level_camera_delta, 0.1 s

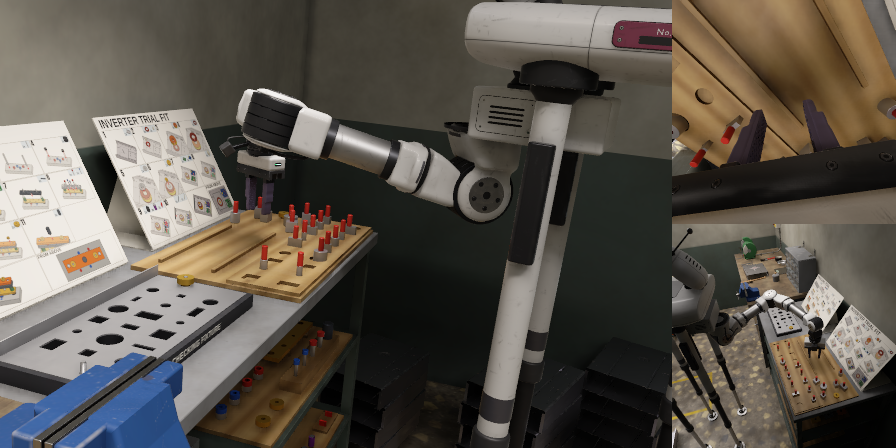R -144 343 1440, 1 100 1, -73 0 68, 42. Camera 1294, 2 25 97, 100 -9 0

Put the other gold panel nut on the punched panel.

R512500553500481500500
